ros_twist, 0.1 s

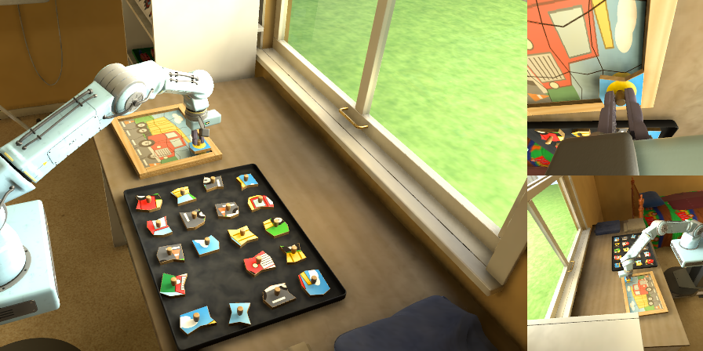R 653 334 815, -1 -1 -100, 98 18 -1, 13. Base. Camera 254 -912 1689, 37 70 -61, 91 -41 7

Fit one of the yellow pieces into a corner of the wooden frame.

twist: {linear: {x: 0.000, y: 0.001, z: -0.024}, angular: {x: 0.00, y: 0.00, z: 0.00}}
gripper: {position: 0.009}
cmd_vel: {linear: {x: 0.000, y: 0.000}, angular: {z: 0.00}}
